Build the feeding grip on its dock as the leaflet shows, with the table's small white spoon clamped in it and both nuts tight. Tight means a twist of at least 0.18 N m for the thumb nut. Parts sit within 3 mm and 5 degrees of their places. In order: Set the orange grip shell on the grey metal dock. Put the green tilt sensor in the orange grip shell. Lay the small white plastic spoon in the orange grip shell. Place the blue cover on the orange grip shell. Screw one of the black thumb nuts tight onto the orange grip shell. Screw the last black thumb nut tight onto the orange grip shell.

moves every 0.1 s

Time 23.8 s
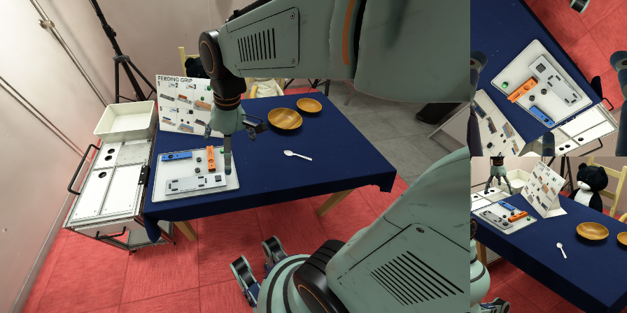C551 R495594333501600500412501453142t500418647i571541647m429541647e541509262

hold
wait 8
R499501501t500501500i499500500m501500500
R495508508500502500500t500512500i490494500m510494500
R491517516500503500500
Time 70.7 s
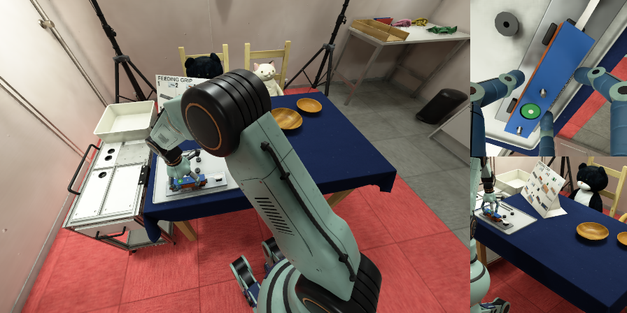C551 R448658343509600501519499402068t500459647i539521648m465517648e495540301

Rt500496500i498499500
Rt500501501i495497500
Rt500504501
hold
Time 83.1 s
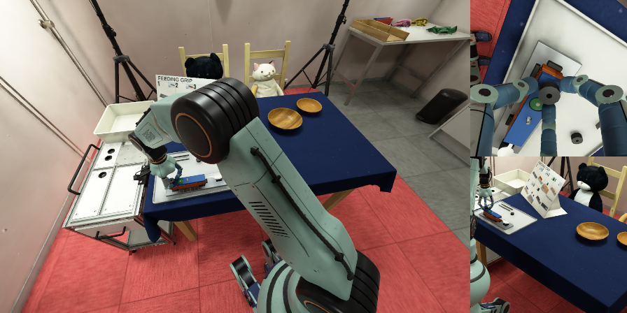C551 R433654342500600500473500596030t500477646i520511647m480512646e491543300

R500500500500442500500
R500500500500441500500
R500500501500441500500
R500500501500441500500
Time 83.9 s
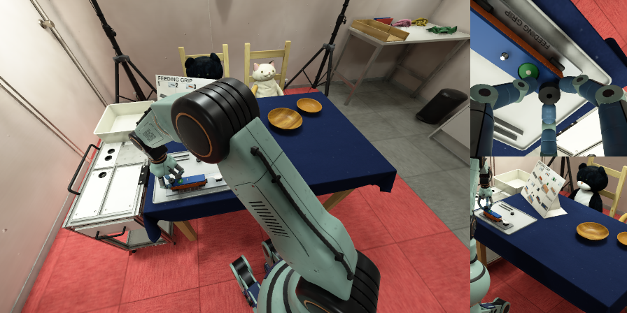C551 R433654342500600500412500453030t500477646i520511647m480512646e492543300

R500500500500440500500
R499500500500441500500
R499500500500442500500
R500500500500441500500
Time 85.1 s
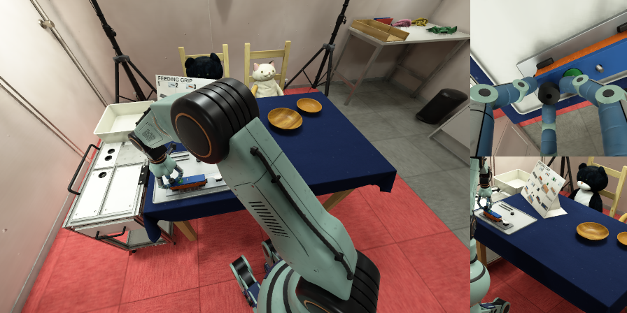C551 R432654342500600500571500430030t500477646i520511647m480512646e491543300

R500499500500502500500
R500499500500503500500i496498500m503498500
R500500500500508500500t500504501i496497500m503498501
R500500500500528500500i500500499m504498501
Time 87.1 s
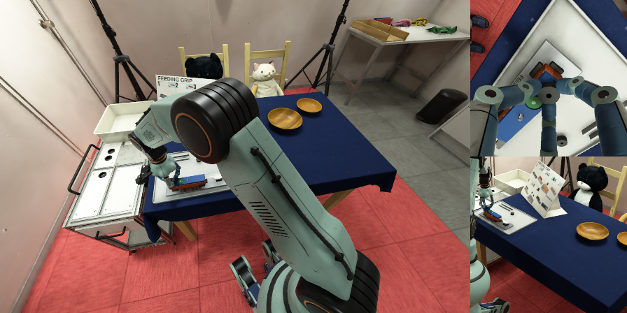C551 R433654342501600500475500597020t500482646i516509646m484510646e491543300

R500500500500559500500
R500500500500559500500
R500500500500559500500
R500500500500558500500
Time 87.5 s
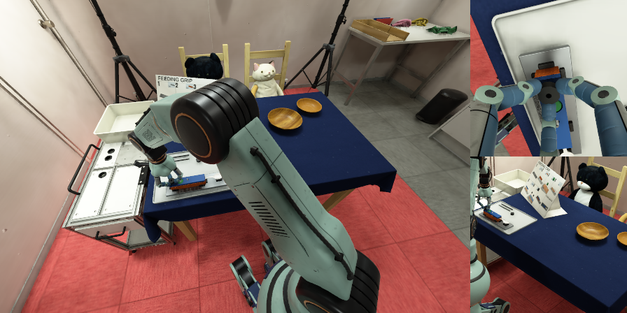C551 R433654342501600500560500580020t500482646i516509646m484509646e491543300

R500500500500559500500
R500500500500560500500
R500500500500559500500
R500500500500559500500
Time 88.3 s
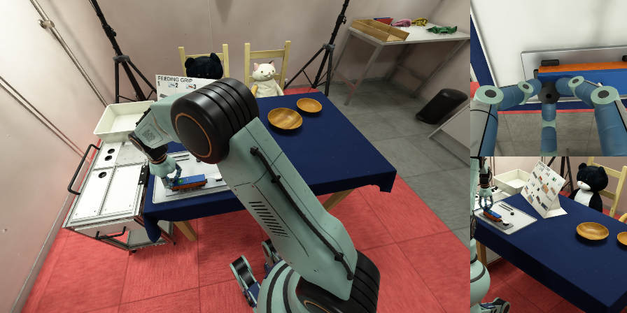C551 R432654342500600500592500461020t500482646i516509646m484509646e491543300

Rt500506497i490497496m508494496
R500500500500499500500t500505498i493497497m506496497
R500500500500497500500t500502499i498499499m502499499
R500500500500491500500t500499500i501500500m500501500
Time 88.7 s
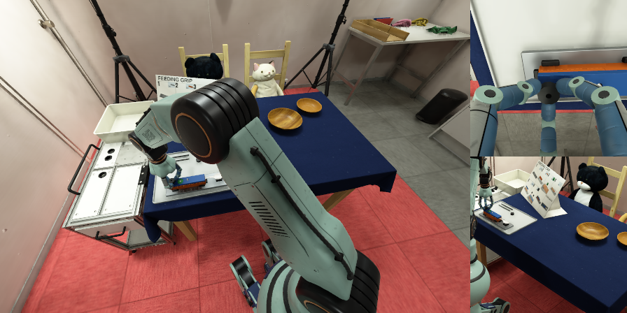C551 R432654342500600500594500465022t500481646i516510646m483510646e491543300

R500500500500471500500t500497500i503501500m498502500
R500500500500451500500t500497500
R500500500500443500500
R500500499500441500500i502501500
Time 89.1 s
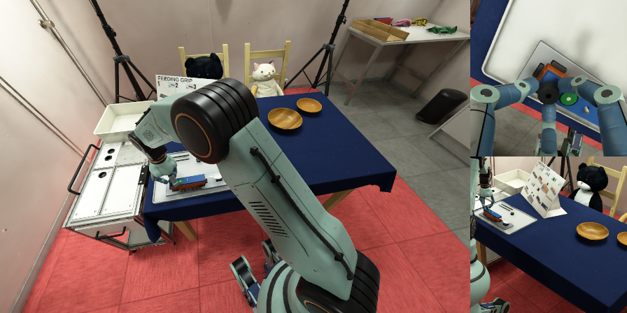C551 R432654342501600500594499535027t500478646i519510646m481511646e491543300

R500500499500442500500t500499500m499500500
R500500500500440500500
R501500500500440500500m499500500
R501500500500441500500t500499500
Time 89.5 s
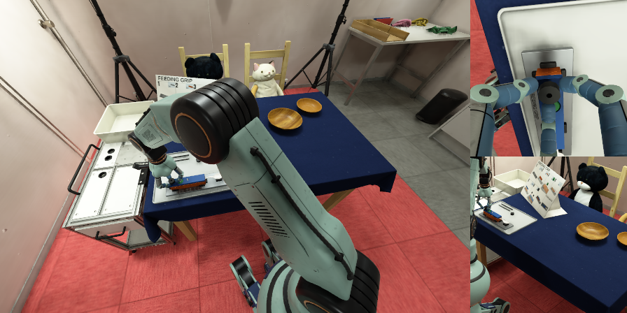C551 R433654342501600500531500595029t500478646i520511646m481511646e491543300

R500500500500442501500
R500500501500440500500t500499501
R500500501500440500500
R500500500500442500500
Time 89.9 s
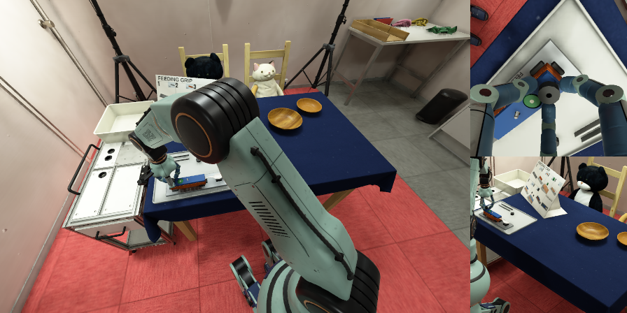C551 R433654342500600500445500583030t500476647i520511646m480511646e492543300

R500500500500441500500
R500500500500440500500
R500500501500440500500
R500500501500440500500
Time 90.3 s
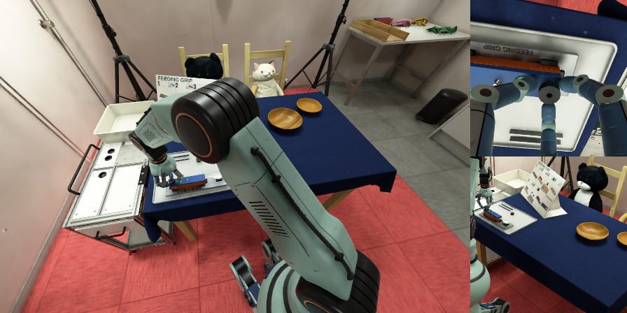C551 R433654342500600500400500508030t500476647i520511646m480511646e492543300

R500500500501441500500
R500500500501441500500
R500500500500441500500
R500500500500441500500
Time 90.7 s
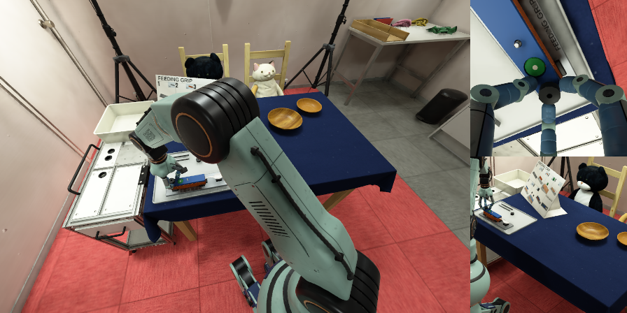C551 R433654342500600500432500427030t500476647i520511646m480511646e492543300

R500500500500442500500
R499500500500442500500
R499500500501440500500
R500500500501441500500
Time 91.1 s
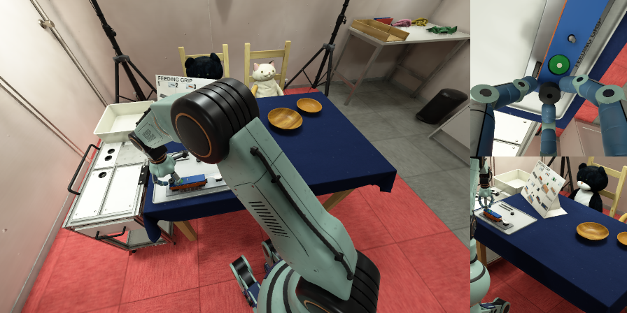C551 R432654342500600500514500401030t500476647i520511646m480511646e491543300

R500500500500441500500
R500500500500445500500
R500500500500466500500
R500500499500488500500
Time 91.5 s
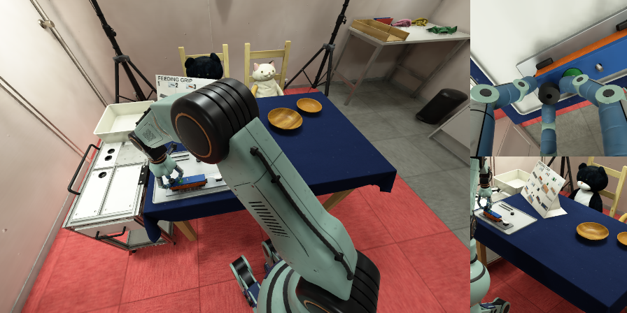C551 R432654342500600500570500429030t500476647i520511646m480511646e491543300

hold
R500500500
Rt500506500i496498500m504498500
R500500501500501500500
R500499500500502500500t500506500i496498500m504498500
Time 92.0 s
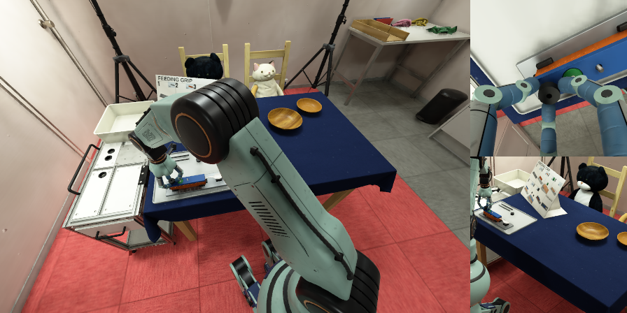C551 R432654342500600500571500429024t500481647i518510647m482510647e491543300

R500499500500504500500t500506500i496498500m500499500
R500500500500508500500t500503498i496498498m504498498
R500500500500527500500t500507496i491495495m509494495
R501500500500548500500t500509495i488493493m513492493
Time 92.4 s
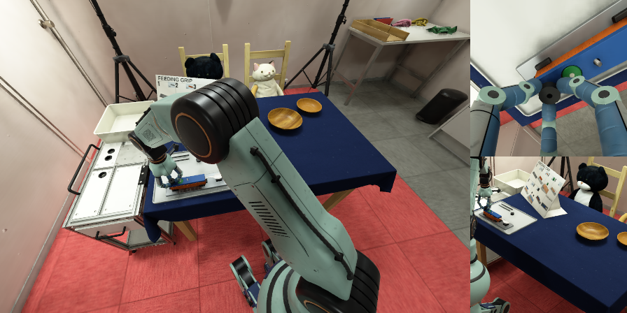C551 R432654342500600500555500416022t500483647i517509647m483510646e491543300

R501500500500558500500t500508496i489495495m510493495
R500500500500559500500t500509496i488495495m511493495
R500500501500559500500t500510496i487494494m512492494
R500500500500559500500t500510495i486493493m513492493
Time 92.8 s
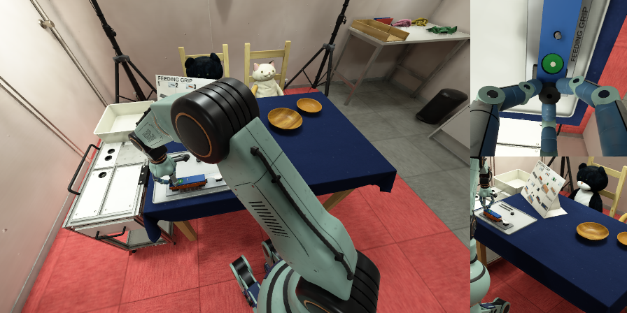C551 R433654343500600501469501405020t500483646i516509646m484510646e492543300

R500500500499558500500
R500500500499559500500
R501500500500560500500
R501500500500559500500
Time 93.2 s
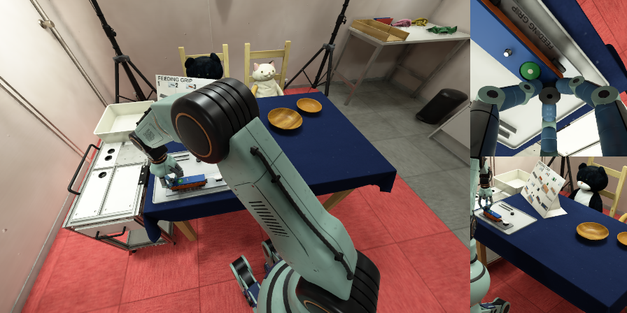C551 R433654342500600500406500465020t500483646i516509646m484510646e492543300

R500499500500559500500
R500500500500558500500
R500500500500559500500
R500500500500560500500
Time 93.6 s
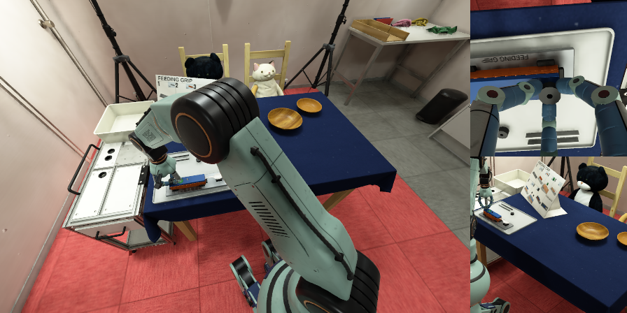C551 R433654342500600501414500551020t500483646i516509646m484510646e492543300

R500500500500560500500
R500500500500559500500
R500500500500559501500i485494493m512491494
R500500500500559501500
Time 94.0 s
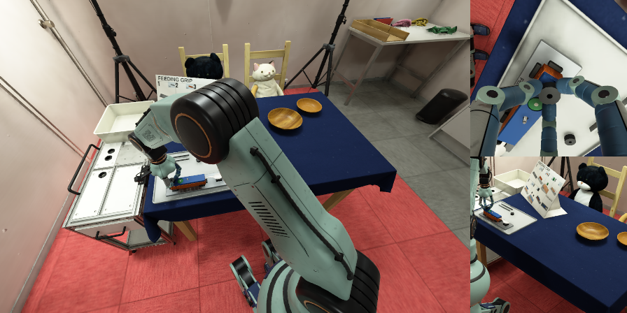C551 R433654342500600501486499599020t500483646i516509646m484510646e491543300

R500500500499560500500
R500500500499560500500
R500500500500559500500
R501500500500559500500
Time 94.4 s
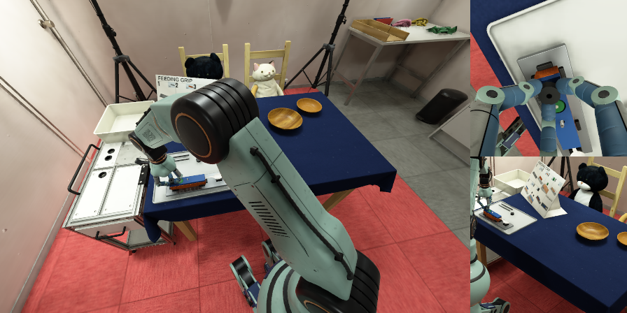C551 R432654342500600500569500572020t500483646i516509646m484509646e491543300

R500500500500560500500
R500500500500559500500
R500500500500559500500
R500500500500554500500
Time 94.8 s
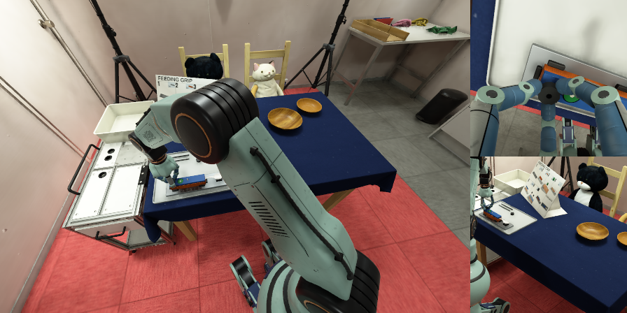C551 R432655342500600500600500491020t500483646i516509646m484509646e491543300

R500500500500535500500
hold
hold
R500500500500500500500
Rt500508497i489496495m510495495
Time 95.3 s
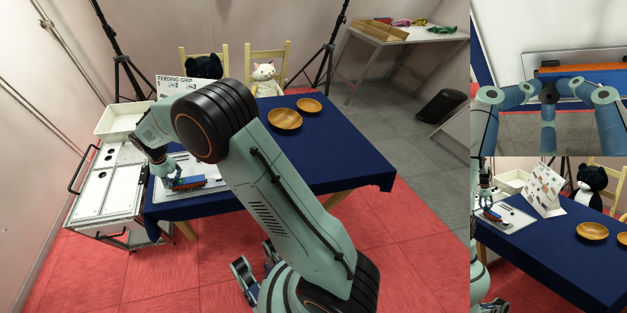C551 R432655342500600500592500461020t500483646i516509646m484509646e491543300

R500500500500497500500t500503499i496498499m503498499
R500500500500491500500t500499500i501500500m499500500
R500500500500471500500t500497500i503501500m497501500
R500500500500451500500t500496500i503502500m497502500
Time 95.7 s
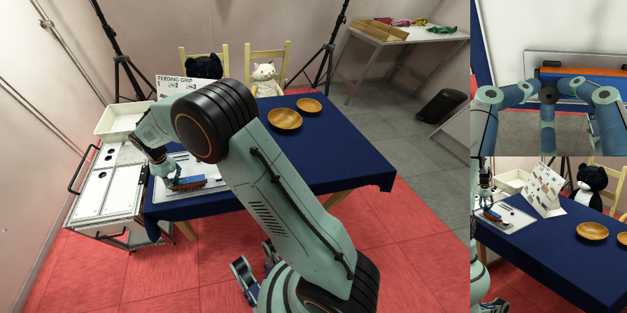C551 R432655342500600500598500481024t500481647i517510647m482509647e491543300

R500500500500442500500
R501500500500441500500
R501500499500440500500t500499500i501500500m500501500
R500500500500441500500t500499500i501500500
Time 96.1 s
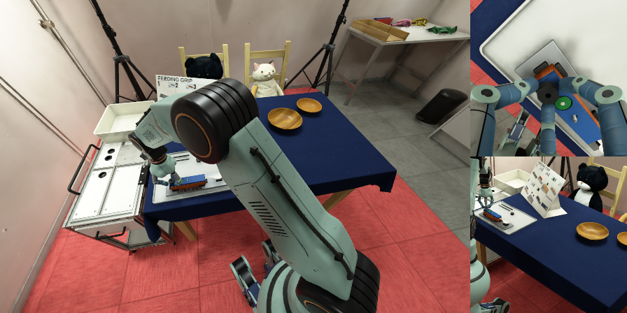C551 R433655342501600500576500565029t500478647i519511647m480511647e491543300

R500500500500442500500t500499500
R501500500500442500500
R501500500500442500500
R500500500500442500500
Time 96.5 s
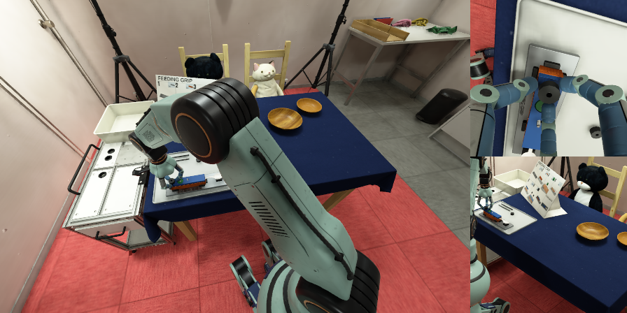C551 R433655342501600500498500600030t500477647i520511647m480511647e491543300

R500500500500440500500
R500500501500441500500
R500500501500441500500
R500500500500441500500
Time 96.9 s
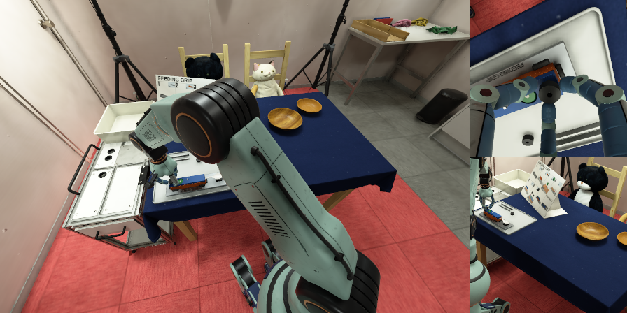C551 R433655342500600500420500560030t500477647i520511647m480511647e491543300

R500500500500442500500
R500500500500441500500
R500500501500441500500
R500500501500440500500
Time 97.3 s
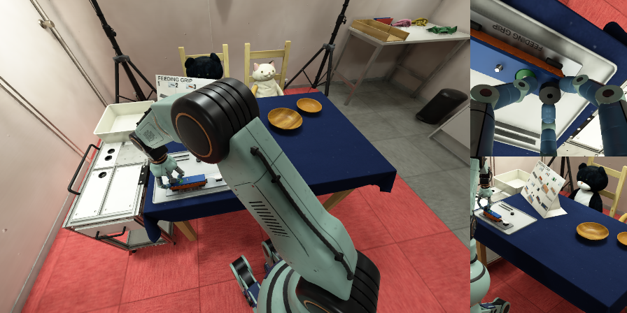C551 R433655342500600500403500475030t500477647i520511647m480511647e491543300

R499500500500441500500
R499500500501442500500
R500500500501441500500
R500500500500441500500
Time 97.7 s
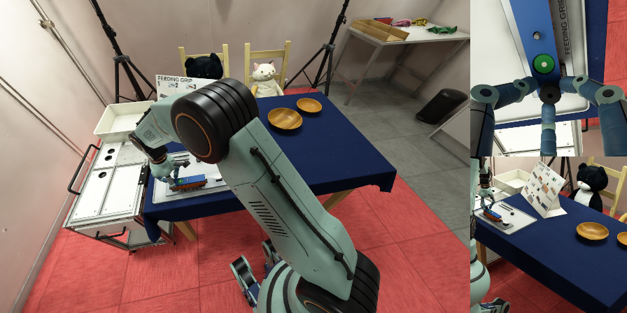C551 R433655343500600501459501409030t500477647i520511647m480511647e491543300

R500500500500441500500
R500500500500441500500
R500500499500441500500
R500500499500446500500
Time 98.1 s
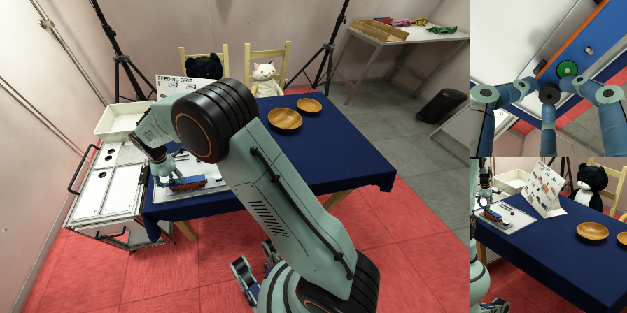C551 R433654343500600500536500407030t500477647i520511647m480511647e491543300

R500500500500466500500
R500500500500488500500
hold
hold
